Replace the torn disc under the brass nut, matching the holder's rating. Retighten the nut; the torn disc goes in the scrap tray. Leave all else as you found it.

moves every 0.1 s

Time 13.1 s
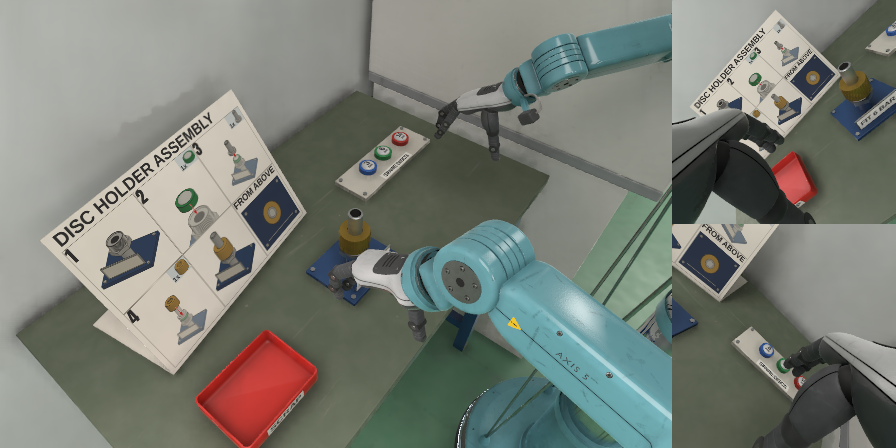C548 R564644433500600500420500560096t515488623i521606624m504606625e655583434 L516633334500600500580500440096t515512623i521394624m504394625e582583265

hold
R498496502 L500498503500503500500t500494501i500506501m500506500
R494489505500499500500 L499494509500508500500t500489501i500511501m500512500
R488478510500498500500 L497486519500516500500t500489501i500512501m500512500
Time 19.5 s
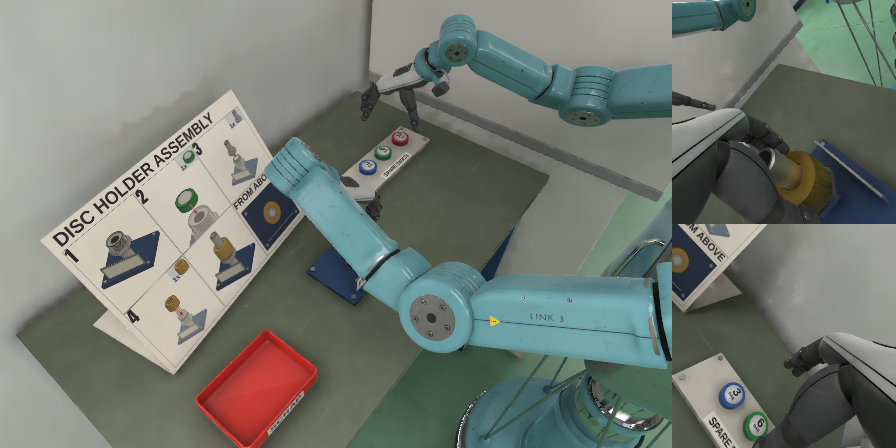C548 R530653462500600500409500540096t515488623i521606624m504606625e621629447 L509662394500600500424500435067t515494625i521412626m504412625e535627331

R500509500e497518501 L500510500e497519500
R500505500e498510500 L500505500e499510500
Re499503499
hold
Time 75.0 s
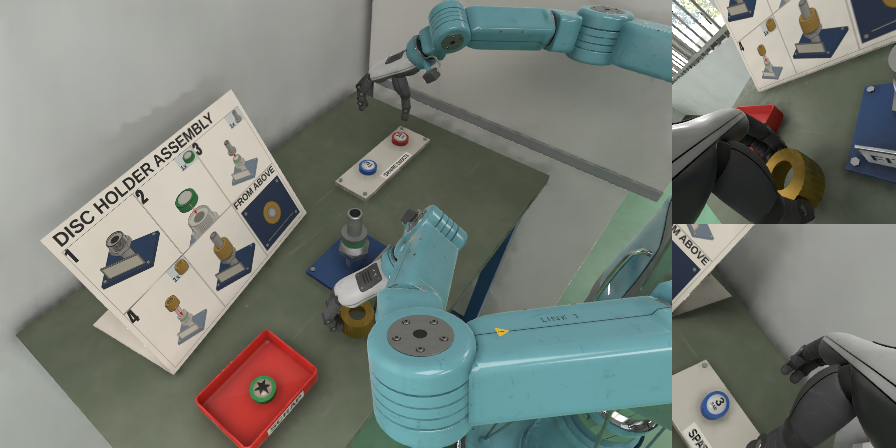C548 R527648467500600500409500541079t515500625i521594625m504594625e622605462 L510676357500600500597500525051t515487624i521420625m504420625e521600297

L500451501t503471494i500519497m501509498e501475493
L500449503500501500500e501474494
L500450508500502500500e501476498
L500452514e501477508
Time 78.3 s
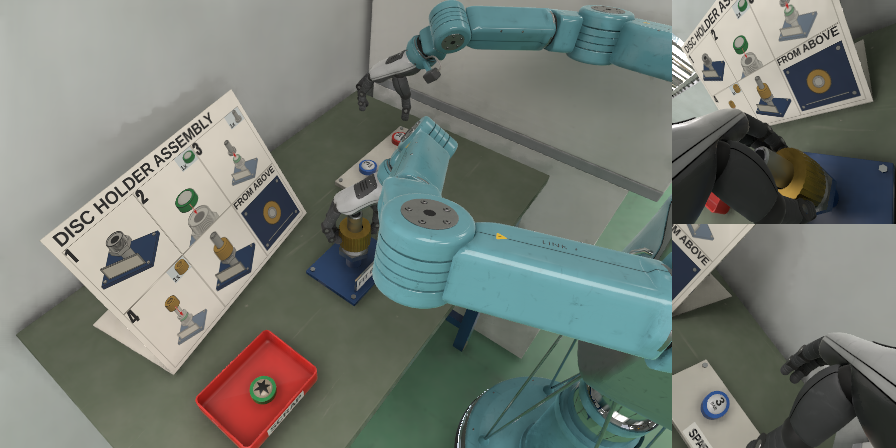C548 R527648467500600500409500541079t515500625i521594625m504594625e622605462 L510663393500600500599500517051t516487624i522420625m504421625e523594328

L499500500500518500500t501475496i499516498m500507499
L499500500500528500500t501477496i499515498
L499501501500538500500t501478496i499514498m500506499e494494469
L499501501500549500500t501479497
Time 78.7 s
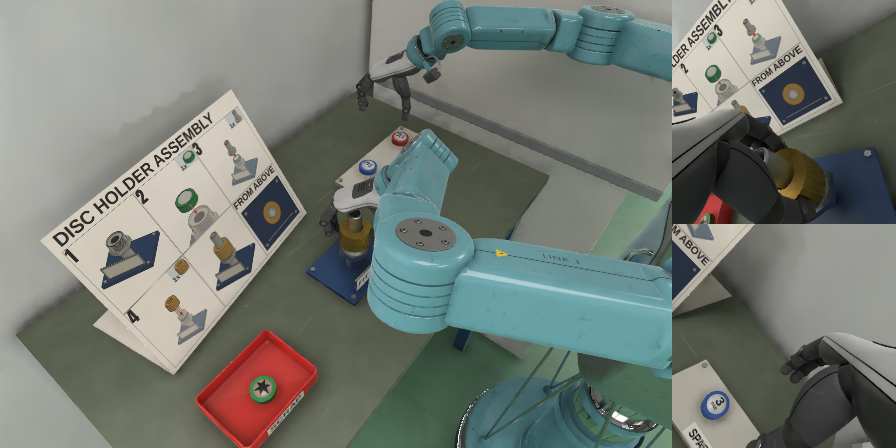C548 R527648467500600500409500541079t515500625i521594625m504594625e622605462 L509663393500600500597500478052t516487624i521420625m504421625e521593319

L500500500500555500500t501480497i500513498m500505499e496494456
L500500500501552500500
L500500500501546499500t501479497m501505499e501488478
L500500500500542499500
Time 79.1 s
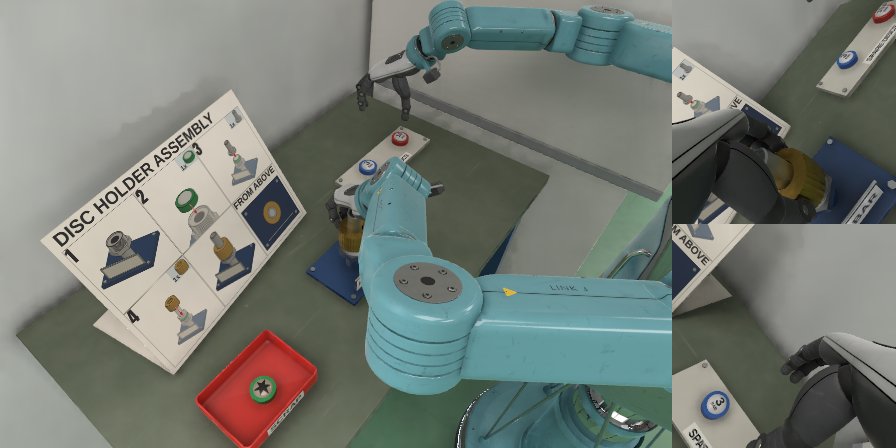C548 R527648467500600500409500541079t515500625i521594625m504594625e622605462 L510663393500600499556499417052t516487624i522420625m503421625e520590304

L500500500500536500500t500478496i499514498m501506499
L499500501501529500500
L499499501501517500500
hold
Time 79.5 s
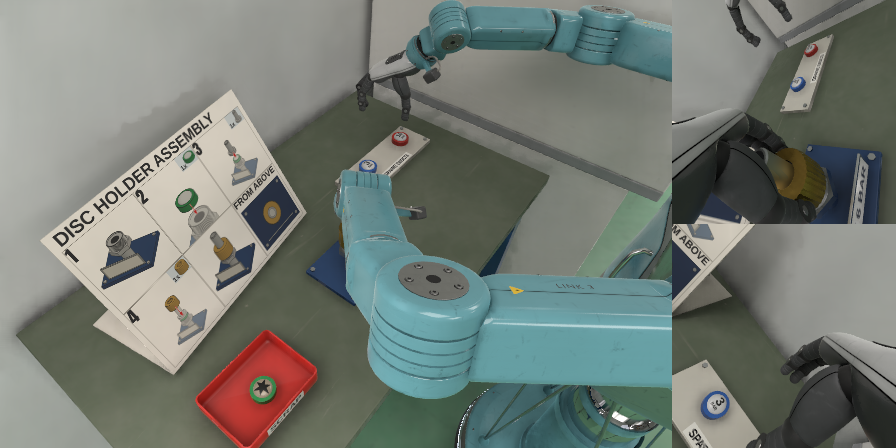C548 R527648467500600500409500541079t515500625i521594625m504594625e622605462 L510663393500600500517500402052t516487624i521420625m504421625e520588303

hold
Lt500479497
Lt500490499i500506499m500503499
L500498500t500501500i500499500m500499500
L502495496
L506491493t500501500i500498500m500498500
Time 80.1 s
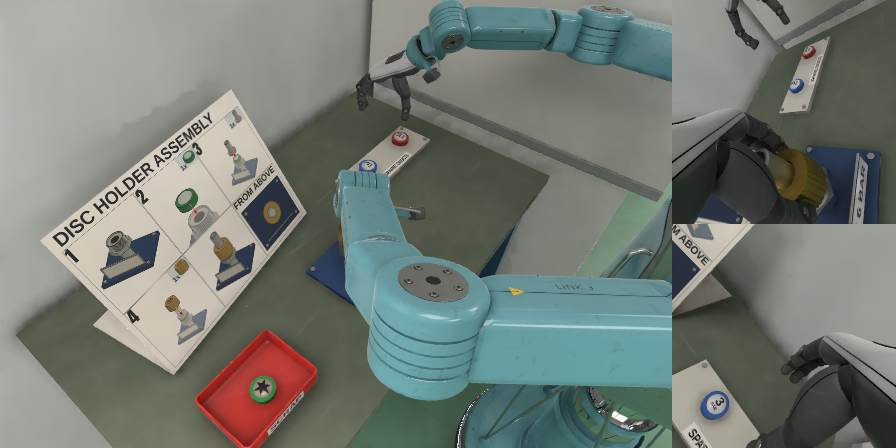C548 R527648467500600500409500541079t515500625i521594625m504594625e622605462 L510662393500600500517500401056t516489624i521418625m504419625e521588302

L516494492502500500500t500502500i500499500m500498500
L525500491503500501500t500504500i500499500m500500499
L528504483506500501500t500506500i500496500m501499499
L524505474509500501500
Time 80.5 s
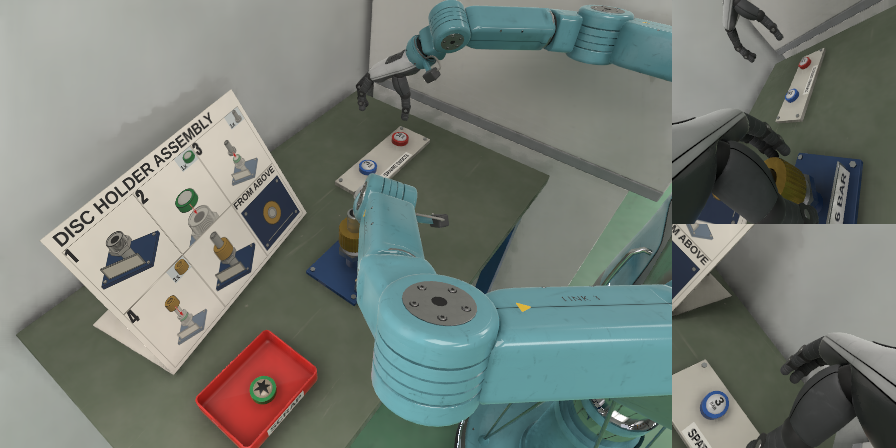C548 R527648467500600500409500541079t515500625i521594625m504594625e622605462 L517660391499600504516504401065t516492624i522415625m504408626e521588295

L510505467510500501500t499503500i500497500m500505499
L495505465510499502500t499501500m499508500e513511454
L480505472508498501500m498508500e511503468
L469504482505498501500m495507500e507500482
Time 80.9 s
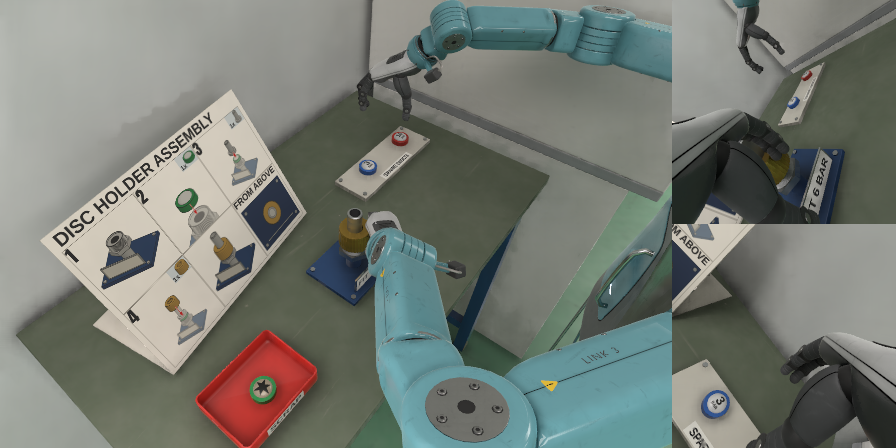C548 R527648467500600500409500541079t515500625i521594625m504594625e622605462 L519662378497598521515521403067t515495624i522411625m508415624e526592278

L463503492500498500500t500499500e501499498
L465503501495498499500m497494501e495498512
L470501514492499499500i499495500m499495501e490496527
L477498526490500498500i499491500m500496500
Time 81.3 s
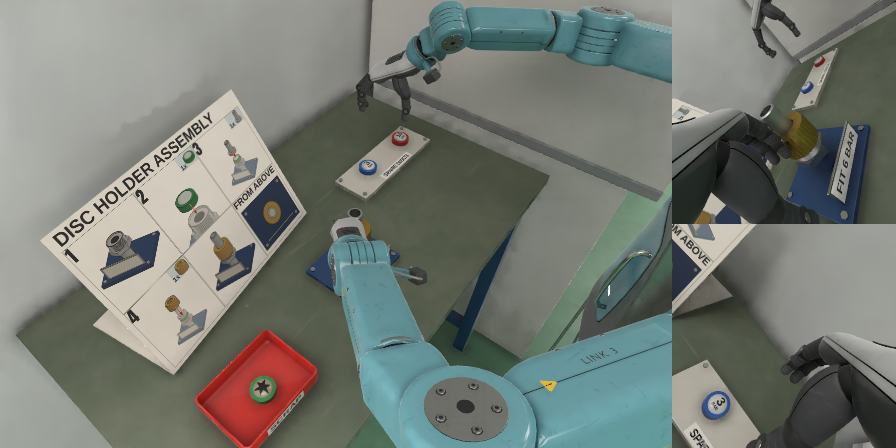C548 R527648467500600500409500541079t515500625i521594625m504594625e622605462 L505662377497598517516517403062t515495624i521421625m503414625e524591281

L493496534489500498500i500487500
L509497535489500498500i501487499m501499500
L522497527491500499500i502490499
L528498514494501500500
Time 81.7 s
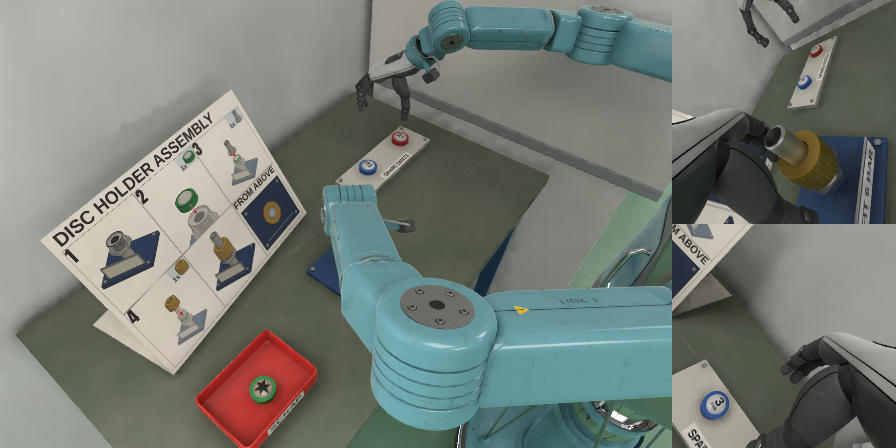C548 R527649467500600500409500541079t515500625i521594625m504594625e622605462 L506661390500600503517503402070t515495624i520406625m504412625e521587298

L529500505499501500500i502500500e500491508
L529503499503500500500i501504500
L528504488506500501500i501505501m501505500
L523504476509500501500i500505501m501507500
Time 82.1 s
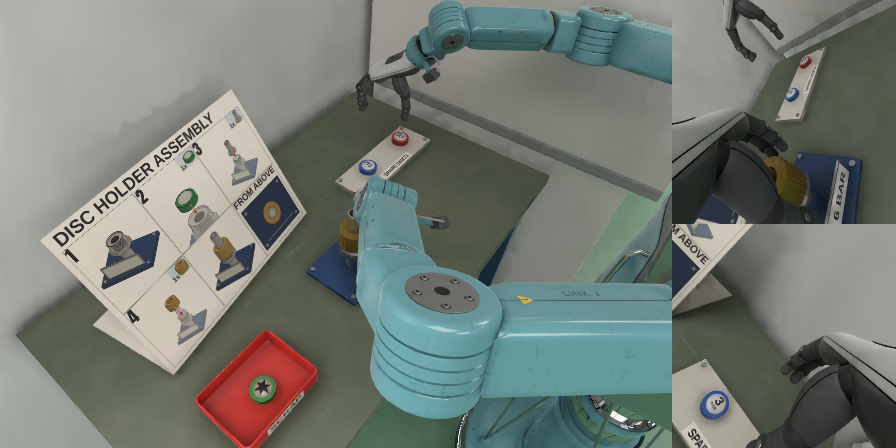C548 R527648467500600500409500541079t515500625i521594625m504594625e622605463 L518661390498600506517506402072t515495624i521409625m504406625e521586296

L511505467510500501500
L495506466510500501500m499510499
L480505473508499501500
L469504482505498501500m497505500
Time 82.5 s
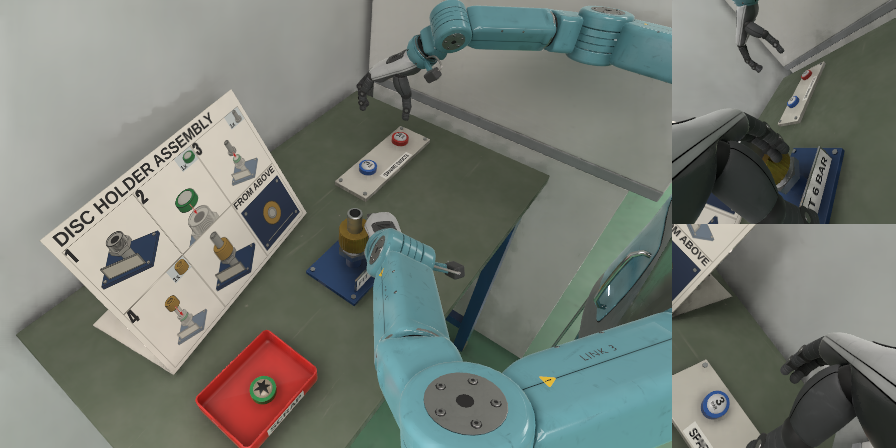C548 R527648467500600500409500541079t515500625i521594625m504594625e622605462 L519662378497598520515521403065t515495624i521412626m507417624e525592278

L464503492500498500500m497499501e501497499
L464503501496499500500m497494501e496500511
L469502514492499499500i499494500m497495501e491501524
L477500526489499498500i499490499m499496500
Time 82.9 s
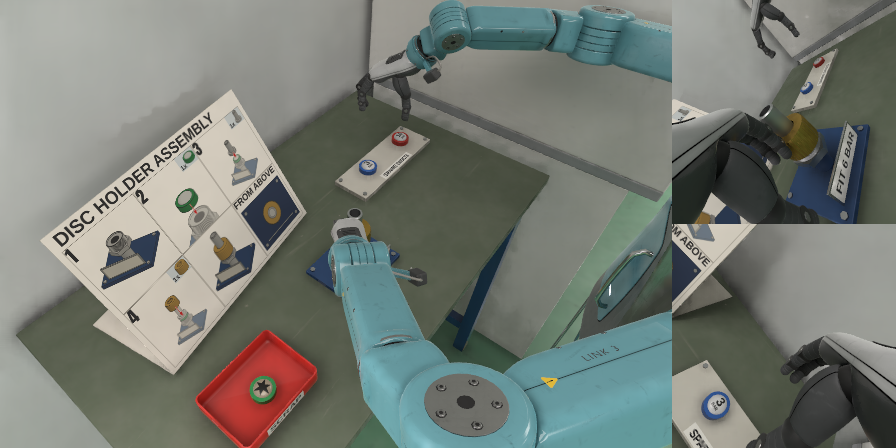C548 R527648467500600500409500541079t515500625i521594625m504594625e622605462 L505663377497598517516518403061t515494624i521422626m503415625e524591281

L492497534489500498500i500486499m501497500
L508497535489500498500i502485499
L522497526491501499500i502489499
L527497514495501500500i502497500e499487520
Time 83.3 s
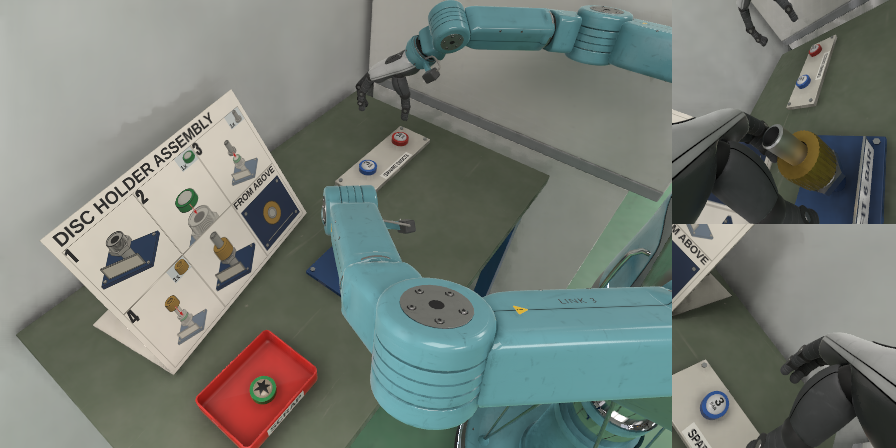C548 R527648467500600500409500541079t515500625i521594625m504594625e622605462 L507662389500600502517502401071t515494624i520405624m504412625e521588298

L528500505499500500500i502501500
L529503500503500500500i501505501
L528504488506500501500i500506501m501505500
L523505476509500501500i500505501m501507500
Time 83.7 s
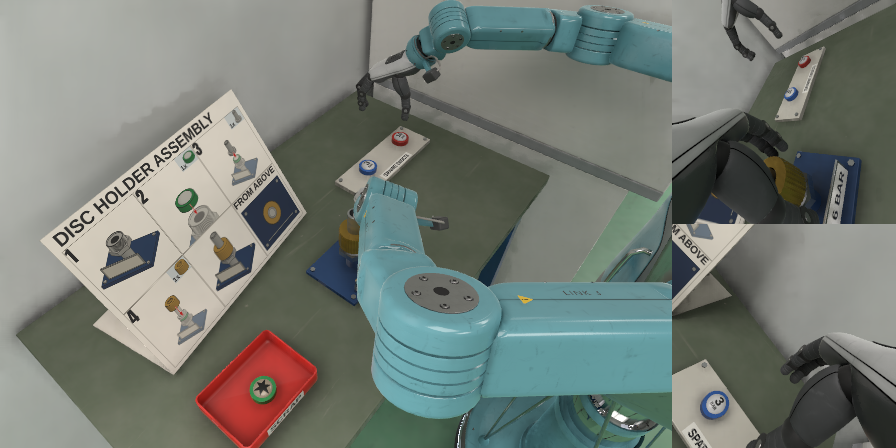C548 R527648467500600500409500541079t515500625i521594625m504594625e622605462 L518662390498600506517506402072t515495624i521409625m504406625e521586296

L510505468510500501500i500503500m500509500
L495505465510500501500m499510500
L480505472508499501500m498508499
L469504482505498501500e507503481
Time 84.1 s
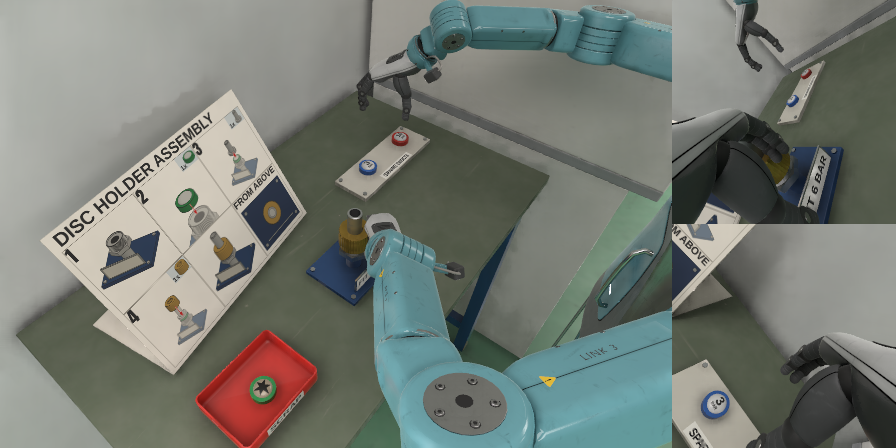C548 R527648467500600500409500541079t515500625i521594625m504594625e622605462 L519663378497598520515520403065t515495624i521412625m507417625e525592279

L464503492500498500500m497499500e501497497
L464502501496499500500m497494501e496498510
L468500515493499499500i499495500m498494501e491499524
L477497526491500498500i499491500m500495501e488496537
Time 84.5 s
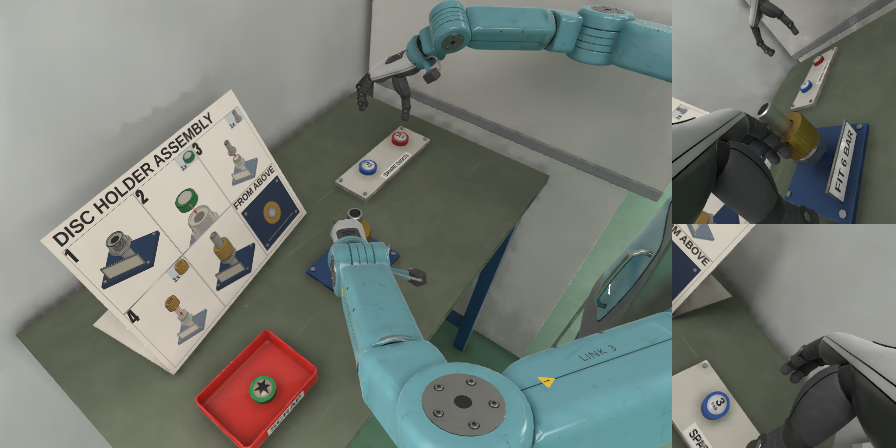C548 R527648467500600500409500541079t515500625i521594625m504594625e622605462 L505663377497599517517517403061t515494624i521421625m503415625e524592281

L493496534489500498500i500487500
L508496536489500499500i502486500
L521497527492501499500i502488500
L525498515494501499500i503496500
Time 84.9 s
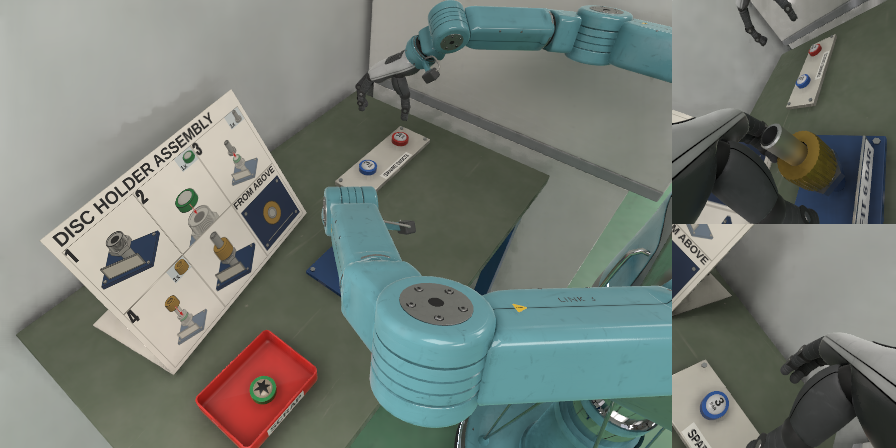C548 R527648467500600500409500541079t515500625i521594625m504594625e622605462 L507662390500600503517503401070t515494624i520406625m504412626e521588298

L514504510i502500500
L502510511499498500500i501505500
L498508508500488500500i500506500e499506508
L499503503500477500500e499513500
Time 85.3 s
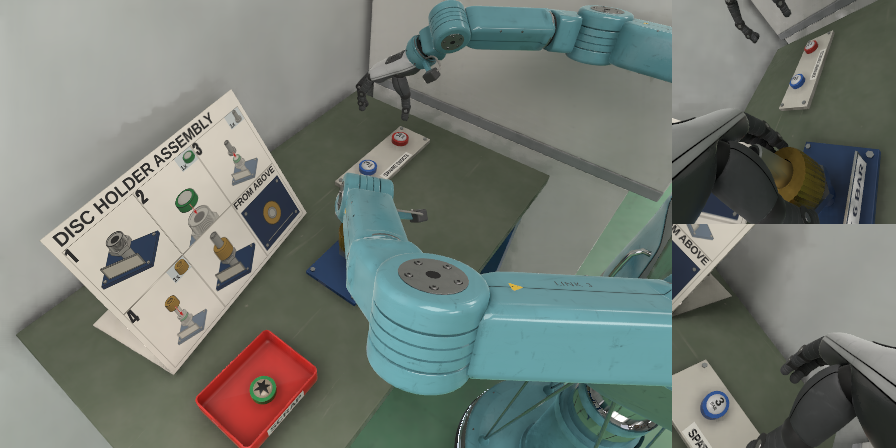C548 R527648467500600500409500541079t515500625i521594625m504594625e622605462 L510665393500600499524499403069t515495624i521409625m504411626e520588304

L500500501500471500500i500503500e499520497
L499500500500464500500
L499500500500456501500
L500499501500451501500
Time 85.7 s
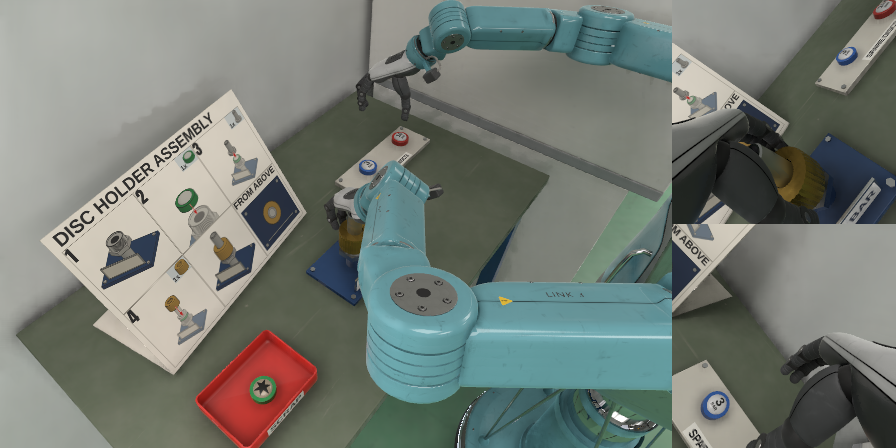C548 R527648467500600500409500541079t515500625i521594625m504594625e622605462 L509665393500600499570499428068t515495624i521412625m504411626e520595306

L500499501500450501500
L500500500500462501500
L500500500500482500500
hold
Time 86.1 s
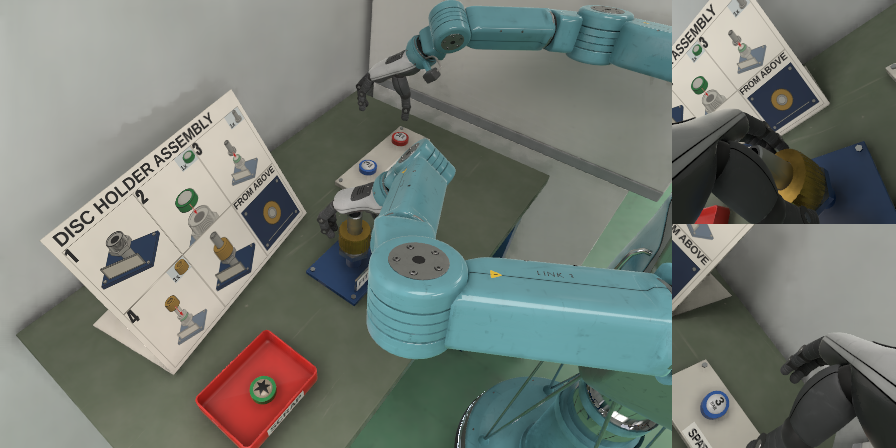C548 R527648467500600500409500541079t515500625i521594625m504594625e622605462 L509664394500600500596500473068t515495624i521412625m504411626e521598316

hold
L502500500
L507496500
L512492502
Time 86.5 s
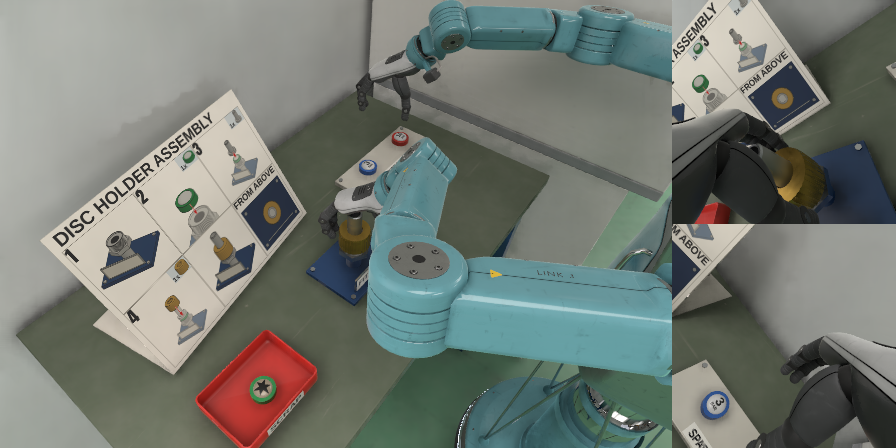C548 R527648467500600500409500541079t515500625i521594625m504594625e622605462 L511664393500600500596500474068t515495624i521412625m504411626e521597316

L513494511500500502500
L515499520501500504500e504499524
L524502519502500507500m501505499e505501526
L532503511502501509500m501507499e506504524
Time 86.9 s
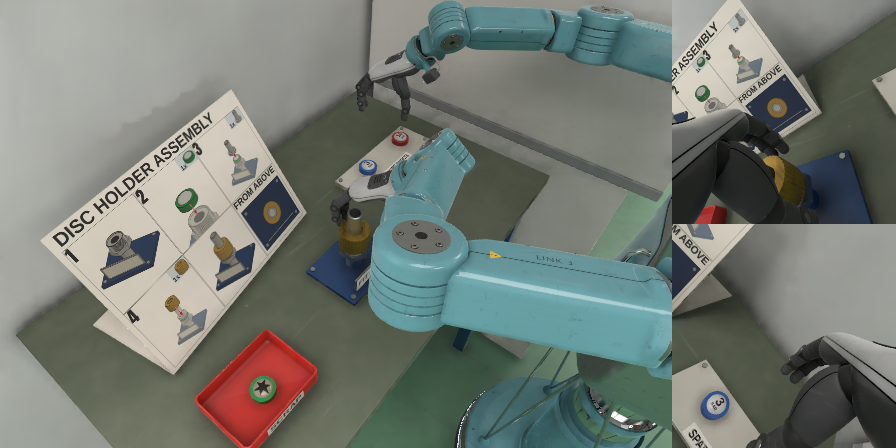C548 R527649467500600500409500541079t515500625i521594625m504594625e622605462 L517662400494600502596506474071t515495624i521412625m504405626e522597324

L533504496502501510500m500510499e504506514
L529504481503500510500m498510499e502506504
L516505471502499508500m498508499e498505492
L502504466501498505500e495502481
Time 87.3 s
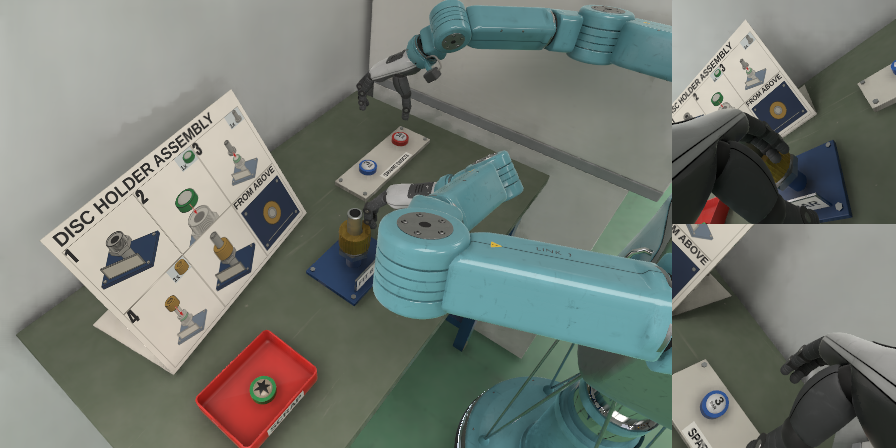C548 R527648467500600500409500541079t515500625i521594625m504594625e622605462 L528663395480598506594521473065t515495624i521412625m506417624e523599327

L491503467499498501500m498499501e493498472
L483502470498499496500m497496501e494495466
L473500478497499493500i498496500m498495501e495492464
L465497489497499490500i499492500m500496501e497490468
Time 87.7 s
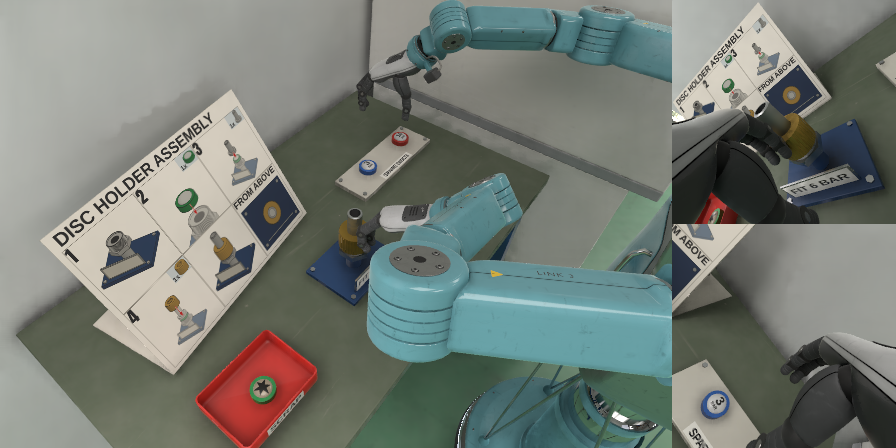C548 R527648467500600500409500541079t515500625i521594625m504594625e622605462 L523664383484599505595517473061t515494624i521422625m503415625e520597314

L458496502497498490500i499486500e499490482
L456498514497498490500i500479500m501498500e500493497
L473502530498500491500i501480499e501498517
L493507534499501494500i502492499e502503528
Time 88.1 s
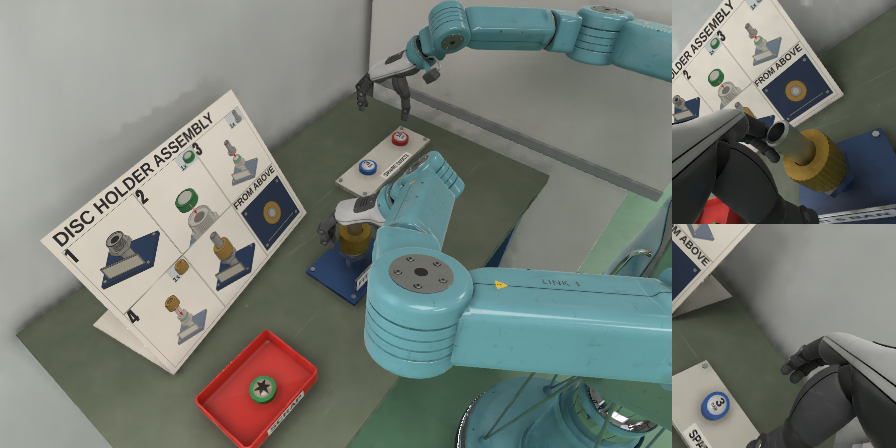C548 R526648467500600500409500541079t515500625i521594625m504594625e622605462 L509663388498600500597502474069t515494624i520407625m504412625e520595312

L502505522i501503500
L501502507i501506501
L499500500500500500500
hold
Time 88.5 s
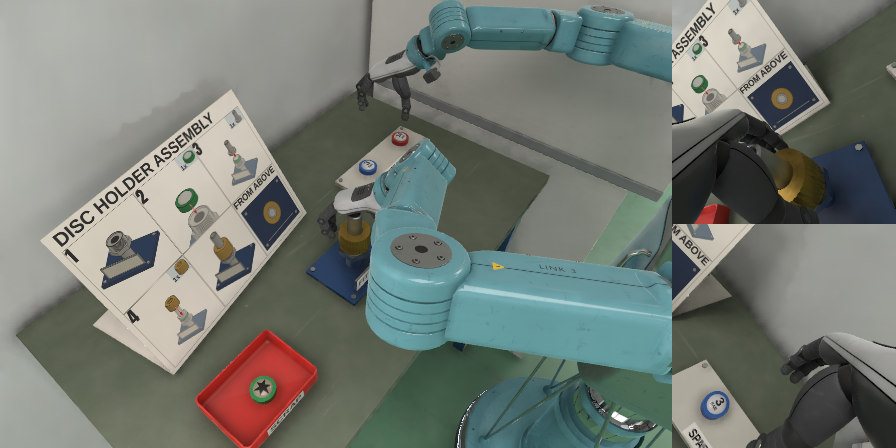C548 R527648467500600500409500541079t515500625i521594625m504594625e622605462 L510665394500600500596500473068t515495624i521410625m504412625e521596317

Li500501500
L500500500t500497500i500502500m500503500
Lt500492500i500507500m500508500
Lt500488500i500511500m500512500
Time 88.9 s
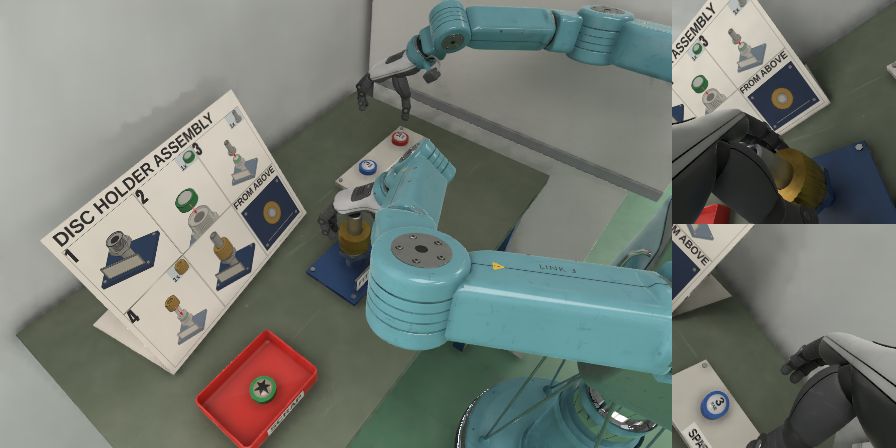C548 R527648467500600500409500541079t515500625i521594625m504594625e622605462 L510665394500600500596500473062t515492624i521414626m504415625e521595317

Lt500488500i500511500m500512500
L500500500500501500500t500497500i500501500m500500499
L500500500500502500500t501486498i499507499m500502499
L500500500500503500500t502474495i499514498m500506498
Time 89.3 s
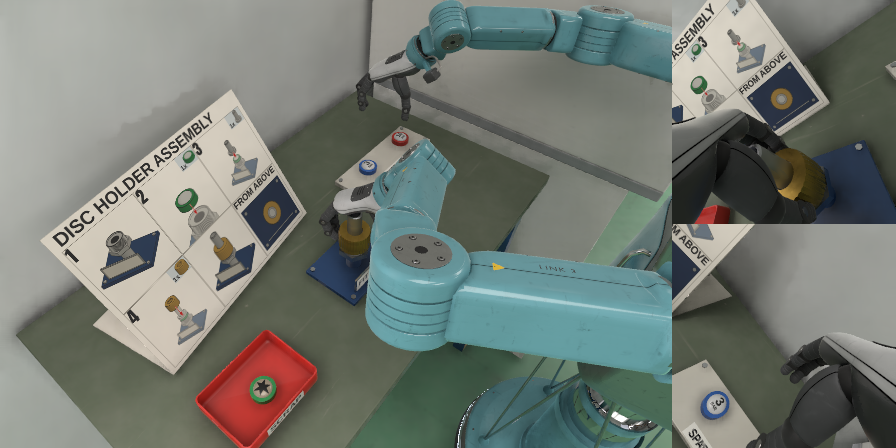C548 R527648467500600500409500541079t515500625i521594625m504594625e622605462 L510665394500600500596500472054t515488625i521418626m504419625e521595317

Lt502472494i499517497m500509498
Lt501470494i500520497m501512498
hold
Lt501470493
L500500500500502500500
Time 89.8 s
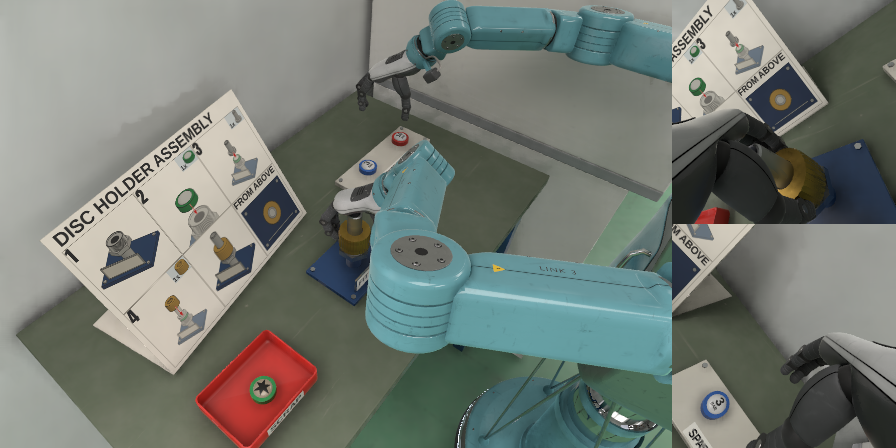C548 R527648467500600500409500541079t515500625i521594625m504594625e622605462 L510665393500600500596500470051t516487625i521420625m504421625e521595317

L500500501500509500500
L500500501500516500500
L500500501500519500500
L500500501501520500500t496470493m501510498
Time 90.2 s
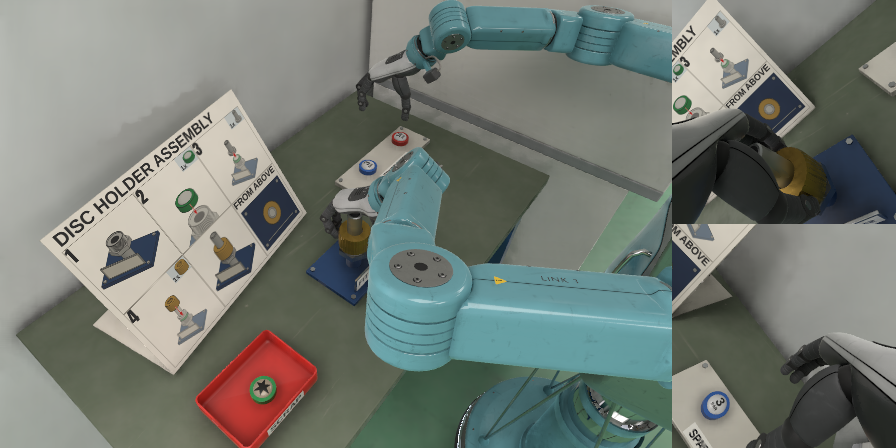C548 R527648467500600500409500541079t515500625i521594625m504594625e622605462 L509665393500600499587500451051t522486624i521420625m503421625e520595312

L500500501501516500500
L500500500500511500500t491470493
L500500500500508500500e500496495
L500500500500500500500t489471493
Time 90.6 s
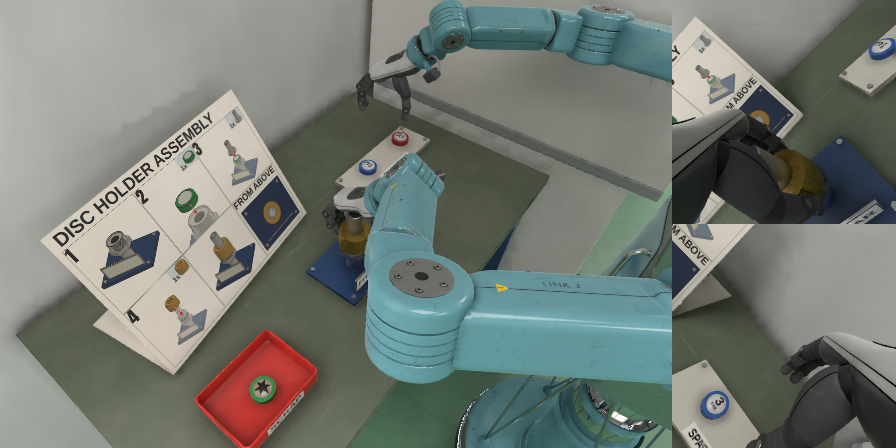C548 R527648467500600500409500541079t515500625i521594625m504594625e622605462 L510665394500600500580500440050t523486624i520420625m503421625e520595309

hold
Lt488471493
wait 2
L500500500500500500500t488471493m502511497
hold
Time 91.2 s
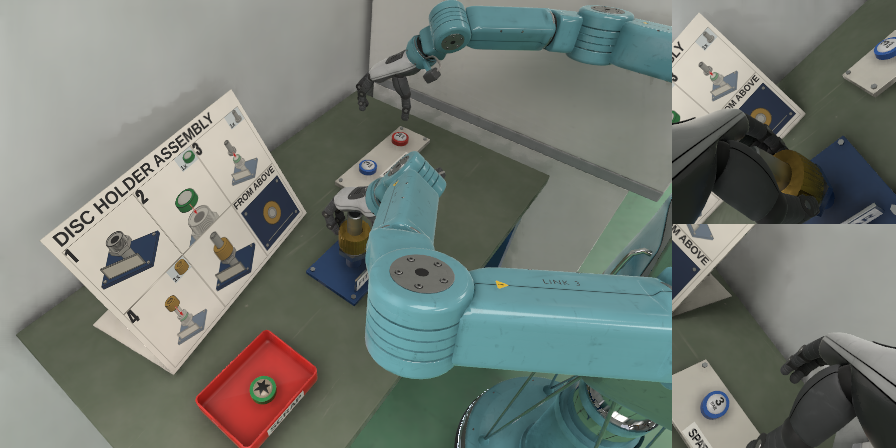C548 R527648467500600500409500541079t515500625i521594625m504594625e622605462 L510665394500600500582500443050t521486624i521420625m503421625e520595310

Lt487471492i501518497
hold
hold
L499500498500501500500t495485498i500509499m501506499
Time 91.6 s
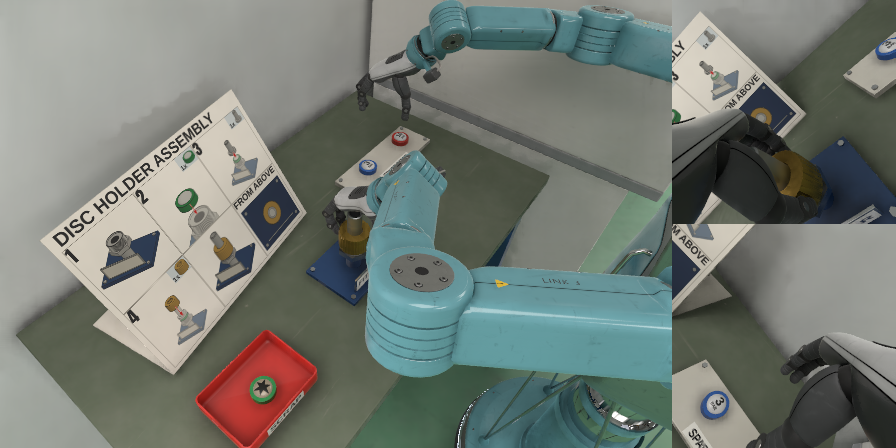C548 R527648467500600500409500541079t515500625i521594625m504594625e622605462 L510665394500600500583500444050t518486624i522422625m503420625e520595310

L497500497499500500500t502500500i498499500m500501500
L497500497499499500500t502501500i498498500m500499500
L498500497500498500500t500501500i498498500
L499499498500497500500t499501500i499498500m500498500
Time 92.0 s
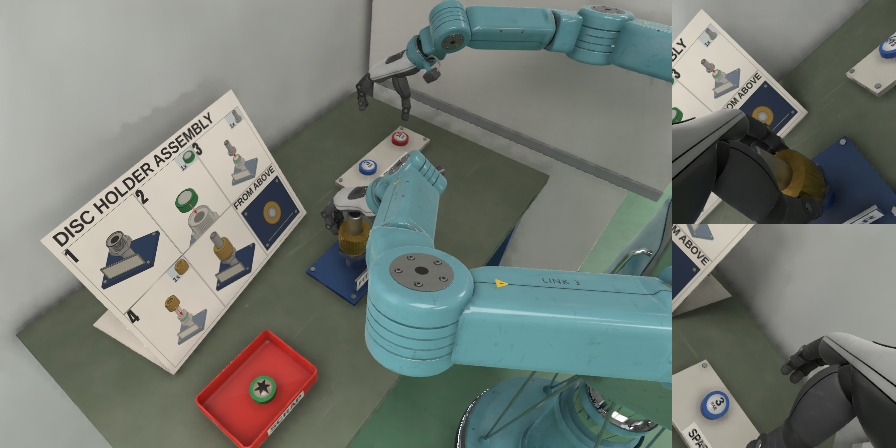C548 R527648467500600500409500541079t515500625i521594625m504594625e622605462 L510664394500600500584500445054t521488624i521419626m503419626e520595310

L500497500t499502500i500497500m500497500
L500492501t497508500i500491500m500492500
L500484500500502500500t496514499i500487500m500488500
L500471500500503500500t496516500i500486500m501484500
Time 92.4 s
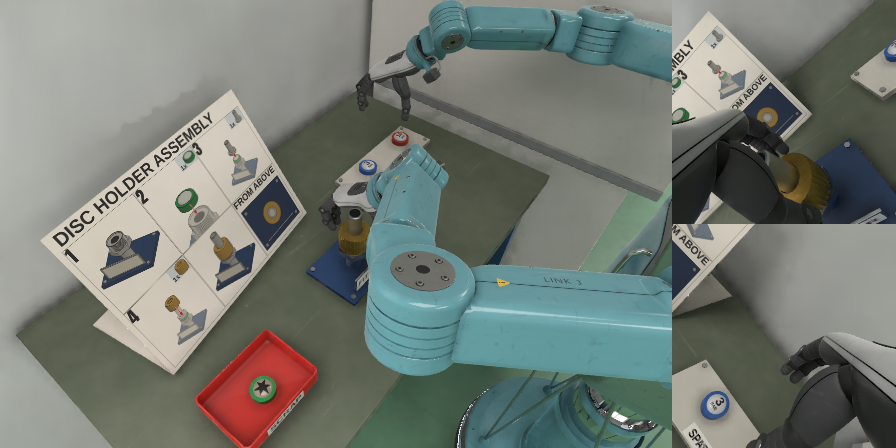C548 R527648467500600500409500541079t515500625i521594625m504594625e622605462 L509661394500600500584500446071t518496624i521409626m503411626e520593310

L500459499500503500500t498512500m501487500e501478492
L501453496t499506500i500494500e502475489
L502454489500499499500e503476484
L504464475
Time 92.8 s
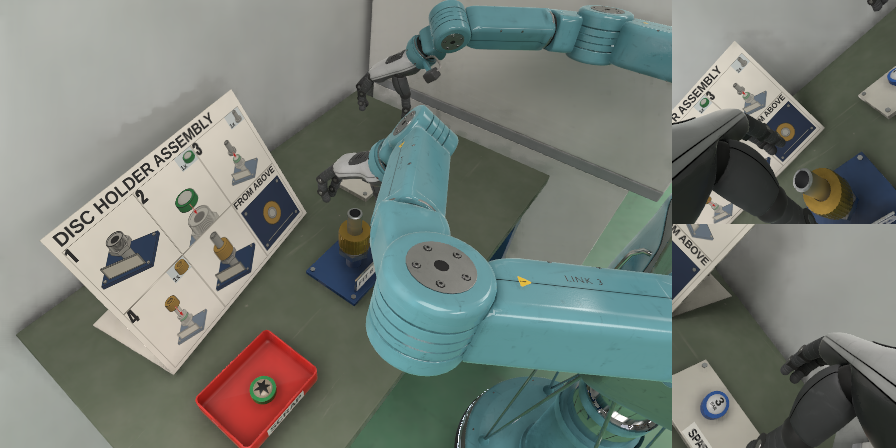C548 R527648467500600500409500541079t515500625i521594625m504594625e622605462 L510642391500600500583500445095t516508624i521398625m504398626e521584305

L507475461500499500500
L507485452499499500500
L507490450
L508493452
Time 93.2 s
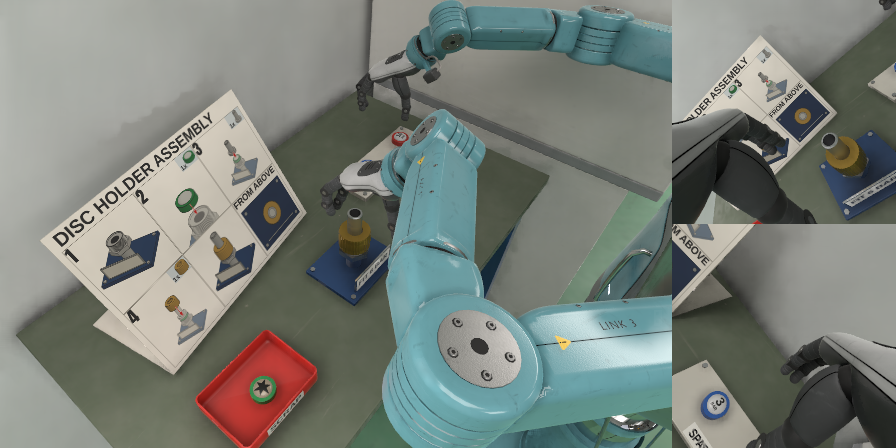C548 R527648467500600500409500541079t515500625i521594625m504594625e622605462 L513634373500600500584501446095t516508624i521398626m504398626e524582286

L508494455500499500500
L505496466
L503498478499499499500
L501499490
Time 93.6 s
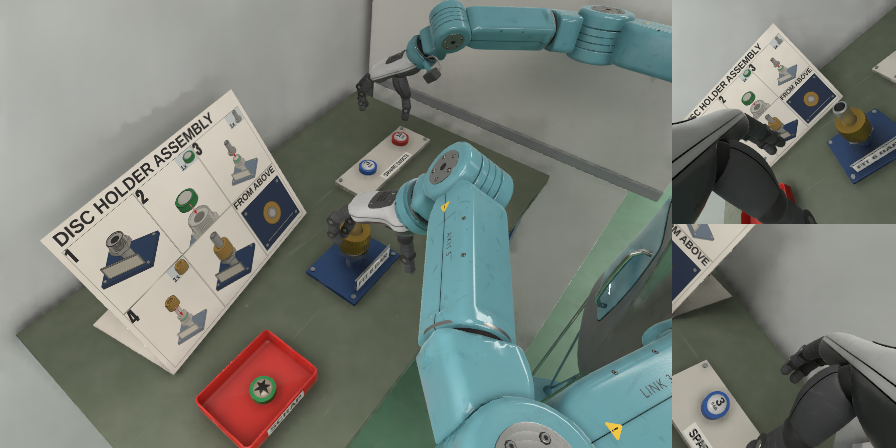C548 R527648467500600500409500541079t515500625i521594625m504594625e622605462 L515632358499600501585501447095t516508624i521398626m504398626e530585271

hold
hold
hold
hold
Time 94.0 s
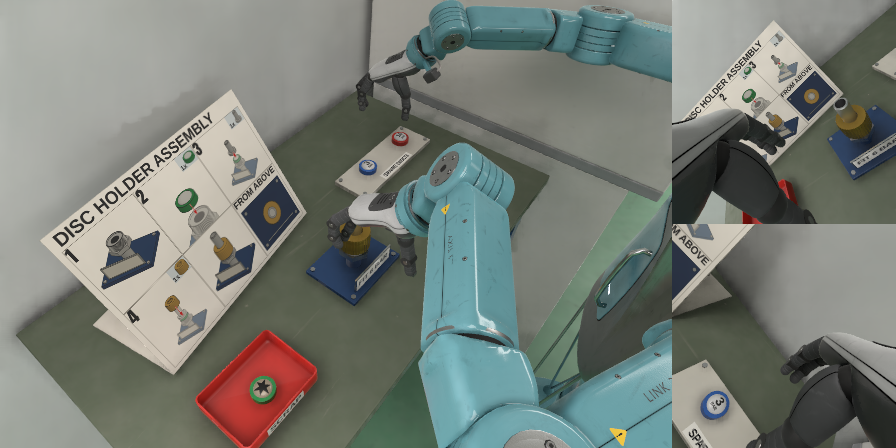C548 R527648467500600500409500541079t515500625i521594625m504594625e622605462 L515632357500600500585500447095t516508624i521398626m504398626e530585270

hold
hold
hold
hold
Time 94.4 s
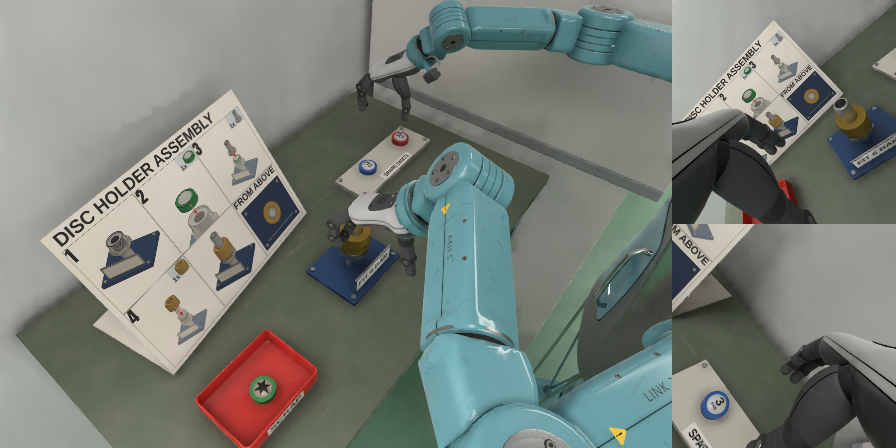C548 R527648467500600500409500541079t515500625i521594625m504594625e622605462 L515632357500600500585500447095t516508624i521398626m504398626e530585270

done
